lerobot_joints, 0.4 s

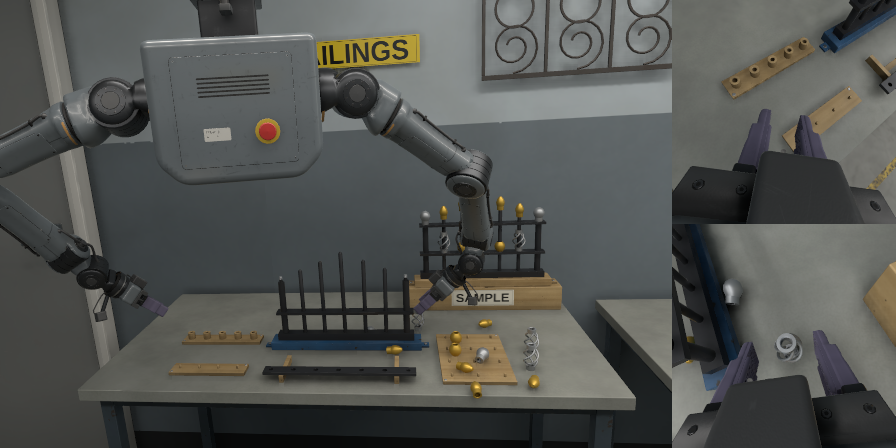R joints 0 57 -36 54 -43 35 1, 319 -469 847, 34 62 -71, 87 -49 0, 63. L joints -17 74 -45 108 -7 8 31, 277 290 938, 37 -61 -70, -86 -52 0, 29. Torso joints 637. Base. Camera -1088 -66 1468, 97 -11 -24, -12 -99 -6
{"right_j1.pos": 0.4, "right_j2.pos": 56.6, "right_j3.pos": -35.6, "right_j4.pos": 54.5, "right_j5.pos": -43.5, "right_j6.pos": 35.2, "right_j7.pos": 0.7, "right_grip.pos": 67, "left_j1.pos": -16.5, "left_j2.pos": 74.4, "left_j3.pos": -44.5, "left_j4.pos": 108.5, "left_j5.pos": -7.0, "left_j6.pos": 7.7, "left_j7.pos": 31.1, "left_grip.pos": 31, "t1.pos": 637.1, "forward.pos": 0.0, "left.pos": 0.0, "turn_left.pos": 0.0}

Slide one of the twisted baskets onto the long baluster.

{"right_j1.pos": 2.9, "right_j2.pos": 54.8, "right_j3.pos": -37.8, "right_j4.pos": 51.1, "right_j5.pos": -43.5, "right_j6.pos": 35.6, "right_j7.pos": -0.4, "right_grip.pos": 67, "left_j1.pos": -16.5, "left_j2.pos": 74.4, "left_j3.pos": -44.5, "left_j4.pos": 108.4, "left_j5.pos": -7.0, "left_j6.pos": 7.7, "left_j7.pos": 31.1, "left_grip.pos": 31, "t1.pos": 637.1, "forward.pos": -0.1, "left.pos": 0.0, "turn_left.pos": 0.0}
